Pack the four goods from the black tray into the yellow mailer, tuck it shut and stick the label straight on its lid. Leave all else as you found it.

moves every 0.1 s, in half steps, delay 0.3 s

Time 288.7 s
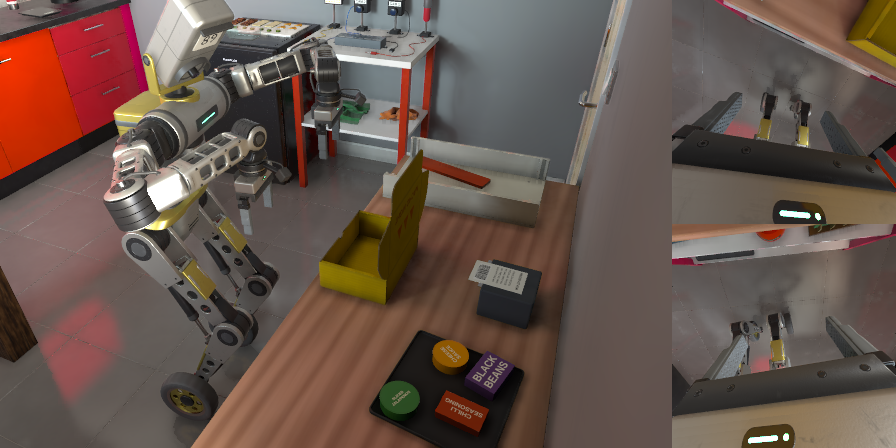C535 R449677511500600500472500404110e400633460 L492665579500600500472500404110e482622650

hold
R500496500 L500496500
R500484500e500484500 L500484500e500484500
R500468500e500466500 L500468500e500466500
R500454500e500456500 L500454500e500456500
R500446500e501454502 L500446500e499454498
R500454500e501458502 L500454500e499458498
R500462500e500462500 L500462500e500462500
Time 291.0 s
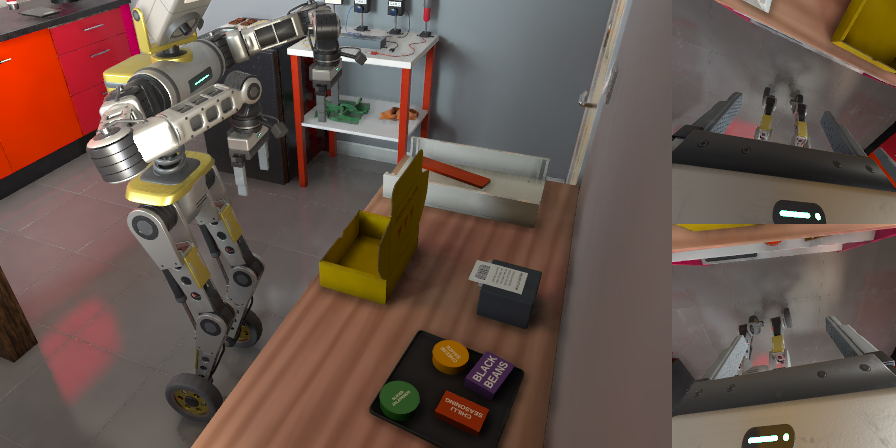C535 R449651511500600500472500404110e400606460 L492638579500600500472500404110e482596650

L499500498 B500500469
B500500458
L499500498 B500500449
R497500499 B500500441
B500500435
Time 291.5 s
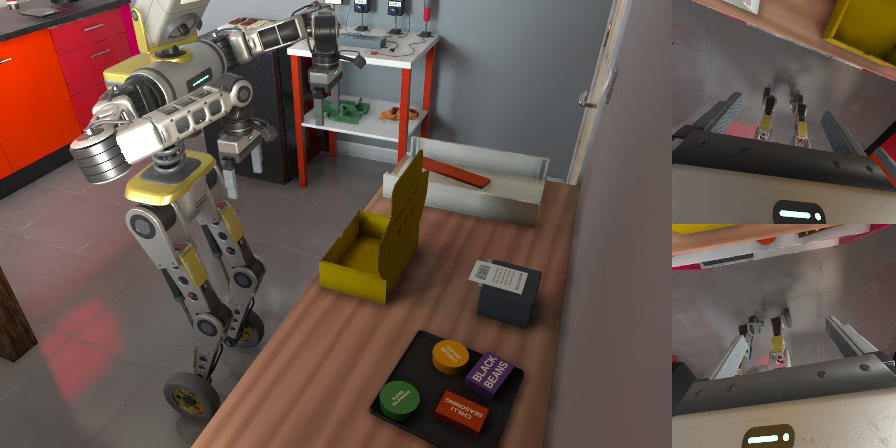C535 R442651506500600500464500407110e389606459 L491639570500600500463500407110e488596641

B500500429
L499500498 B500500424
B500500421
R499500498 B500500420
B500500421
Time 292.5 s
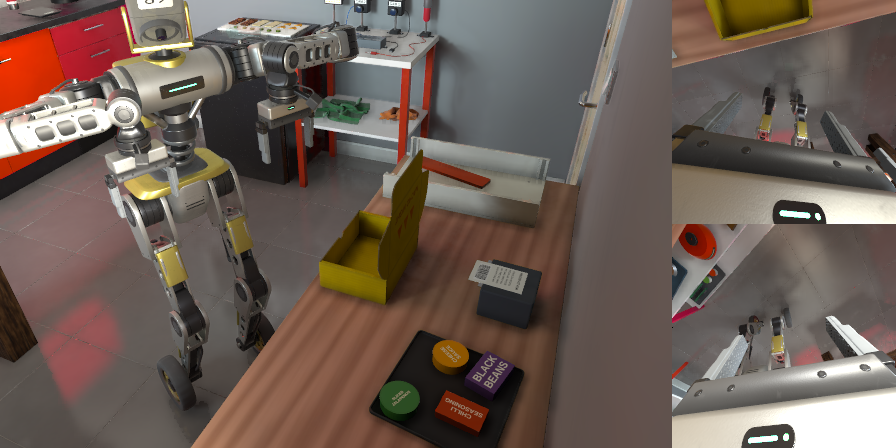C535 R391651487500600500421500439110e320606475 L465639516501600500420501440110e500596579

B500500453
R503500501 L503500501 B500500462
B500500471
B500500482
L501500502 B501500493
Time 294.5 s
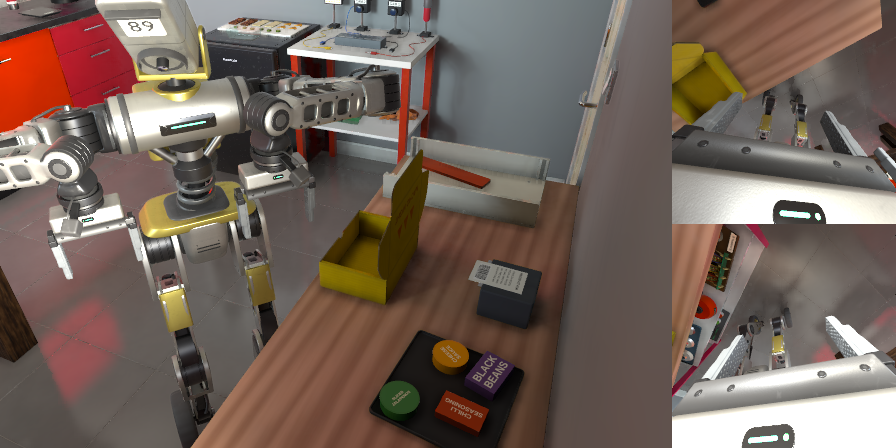C535 R393651432500600500409500459110e321606437 L472639443500600500408500460110e519596496

B500500505
B499500513
B500500522
B500500530
L503500501 B500500537
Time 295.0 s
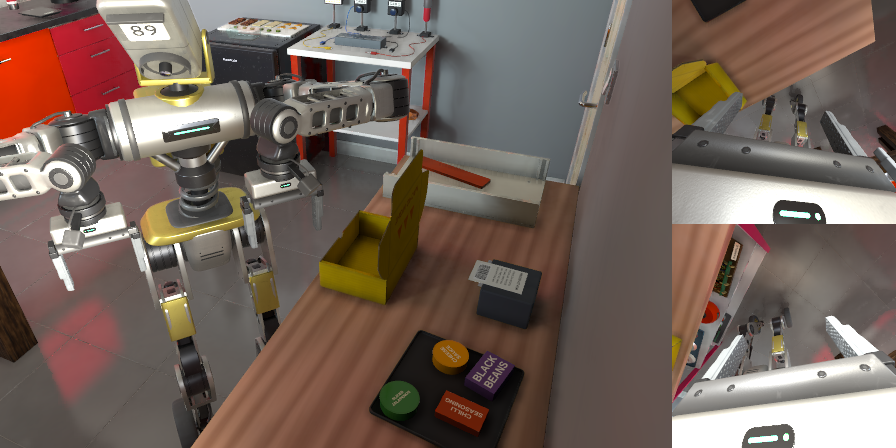C535 R396651428500600500409500458110e324606431 L475638441501600500409501458110e522596494

B500500544
R502500499 L501500502 B501500551
B501500558
B500500564
L501500502 B500500569
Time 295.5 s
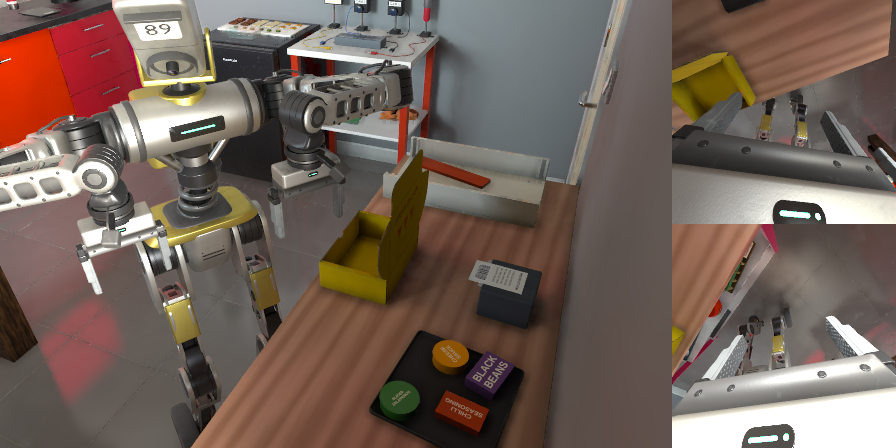C535 R411651427500600500416500445110e340606420 L487638451501600500416500445110e526596511

B500500573
R501500502 B500500577
B500500580
B500500582
B500500583
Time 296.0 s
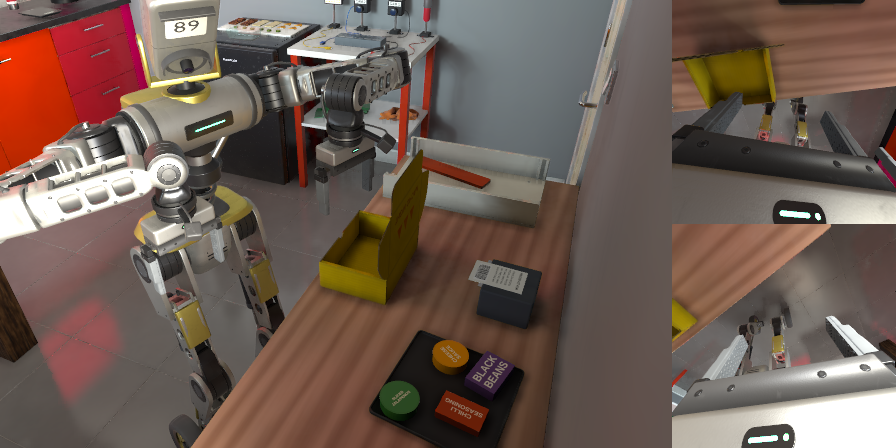C535 R437651430500600500434500425110e371606405 L505639474500600500433500425110e526596542

B500500583
B500500582
B500500581
B500500579
B500500577
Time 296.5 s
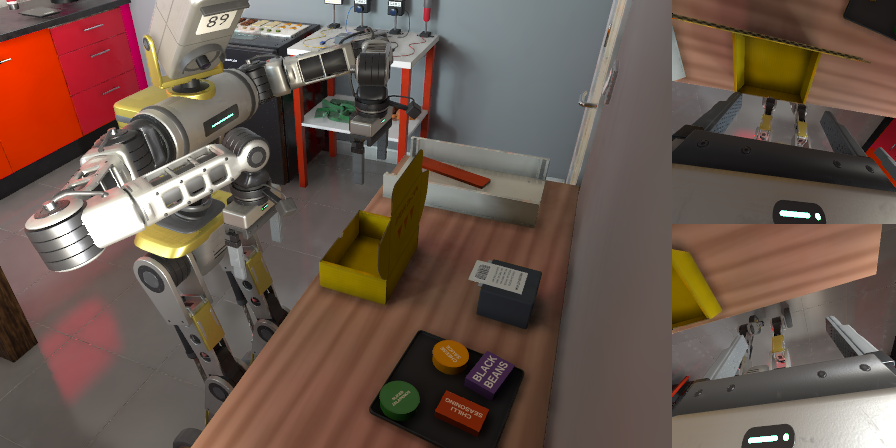C535 R466651444500600500460500408110e411606398 L517639506500600500460500409110e516596577

B500500573
B500500568
B500500563
B500500557
B500500551
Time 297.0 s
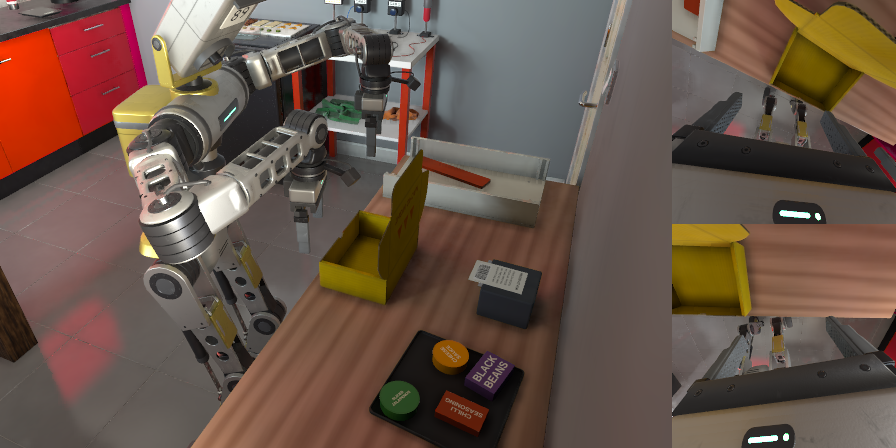C535 R487651462500600500487500401110e447606404 L519639536500600500487500401110e498596604

B500500544
R499500498 B500500537
L501500497 B500500529
B500500521
B500500512
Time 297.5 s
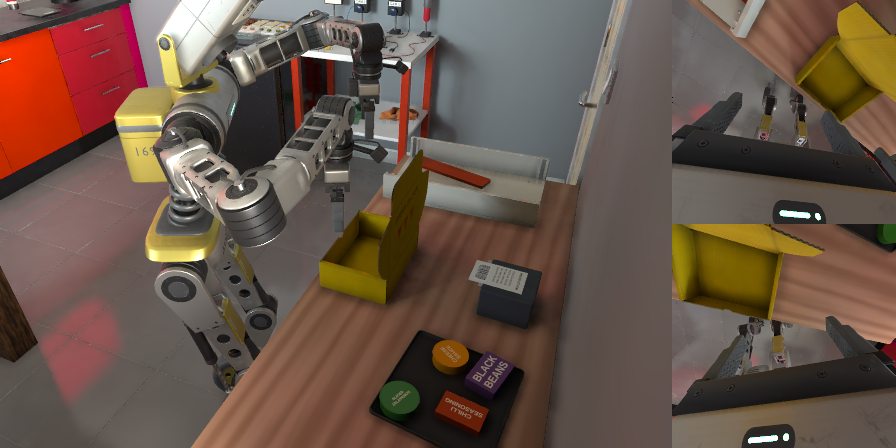C535 R498651478500600500506500400110e469606412 L515639556500600500505500400110e483596619

R501500497
hold
hold
hold
R499500498
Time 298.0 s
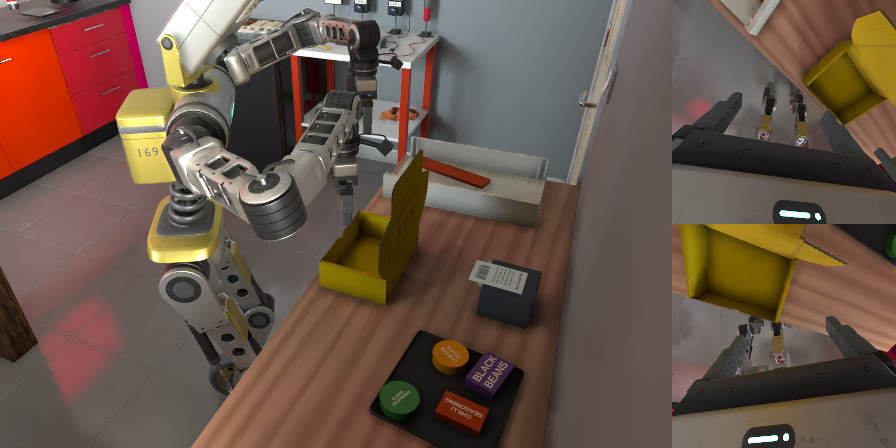C535 R500651481500600500510500400110e473606415 L514639560500600500509500400110e479596622

R500504488500502500500
R502510471499504498500
R505518447498508496500
R507526425500512496500
R509532408499516494500
R511536400497518495493
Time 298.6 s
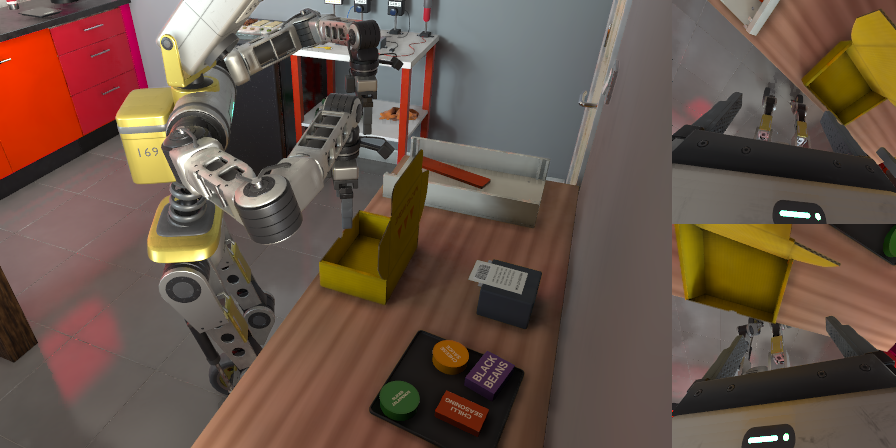C535 R500652476501600500508500400110e468608411 L514639560500600500509500400110e479596622

R517536399497518495500
R525534400498518492494
R534534399498520492500
R543532403498520492494
R553530409496520493500
